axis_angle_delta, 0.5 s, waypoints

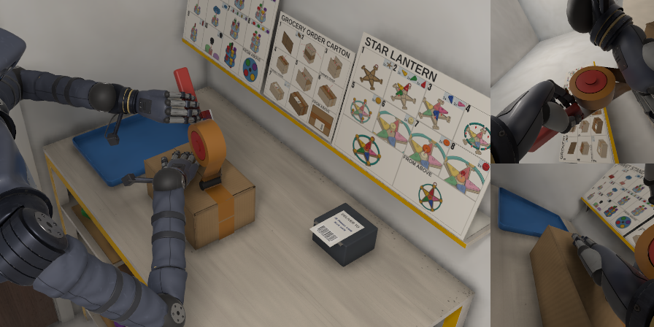R 485 126 915, 18 26 -95, 53 79 32, 25, tips 56 104 74, 29 142 99, 4 147 109, -18 145 97, -40 123 85. L 540 131 1123, 95 -12 -30, 1 94 -34, 16, tips 16 -30 124, 21 -63 126, 4 -60 125, -12 -55 121, -27 -56 109. Base. Camera 29 -1054 1993, 38 68 -62, 88 -48 0

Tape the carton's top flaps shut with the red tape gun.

right position: -6.5 -7.8 0.3; rotation: -0.01 0.09 -1.00 5.8; gripper: 2.9; index: -0.2 0.2 -0.2; middle: 0.0 0.7 -0.7; ring: 0.0 0.0 0.0; little: 0.0 -0.1 0.0
left position: -0.3 3.2 -0.4; rotation: 0.39 0.91 -0.14 0.2; gripper: 0.1; thumb: -0.7 -3.7 -1.8; index: 0.0 2.2 -0.9; middle: 0.1 0.6 -0.2; ring: 0.1 0.7 -0.3; little: 0.0 0.0 0.0
base: 0.0 0.0 0.0
